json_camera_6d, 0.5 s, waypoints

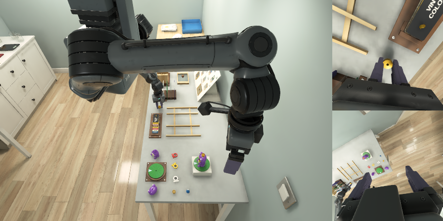R 175 112 505, 5 69 72, -28 70 -66, 94. L -54 -34 1533, 5 69 72, -97 20 -13, 25. Base. Camera 1109, -5 -69 -72
{"right": {"position": [0.175, 0.112, 0.505], "rotation": [0.959, 0.170, -0.226, -0.279, 0.701, -0.656], "gripper": 0.094}, "left": {"position": [-0.054, -0.034, 1.533], "rotation": [0.231, 0.693, -0.683, -0.972, 0.200, -0.125], "gripper": 0.025}, "base": [0.000, 0.000, 0.000]}

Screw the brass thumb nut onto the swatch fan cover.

{"right": {"position": [0.175, 0.112, 0.505], "rotation": [0.959, 0.170, -0.226, -0.279, 0.701, -0.656], "gripper": 0.094}, "left": {"position": [-0.072, -0.007, 1.460], "rotation": [0.570, 0.576, -0.586, -0.821, 0.439, -0.366], "gripper": 0.015}, "base": [0.000, 0.000, 0.000]}
